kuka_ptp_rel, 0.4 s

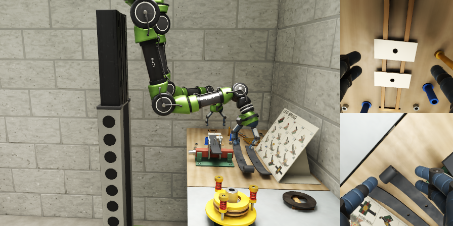R joints -9 6 98 -30 -82 -135, 521 -208 1019, -12 -4 -99, -77 64 7, 54, tips 0 -36 146, 12 35 147, -12 35 147. L joints 38 3 85 26 -57 136, 466 467 927, -1 0 -100, 100 3 -1, 101, tips 0 60 146, 12 -58 147, -12 -58 147. Torso joints 830. Base. Camera 258 -1392 1435, -6 97 -23, 100 6 1

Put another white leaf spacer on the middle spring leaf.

R: GRIP(53.5)
L: PTP_REL {A1 0.50, A2 1.39, A3 -9.16, A4 2.93, A5 6.64, A6 -5.04}
L: GRIP(101.4)
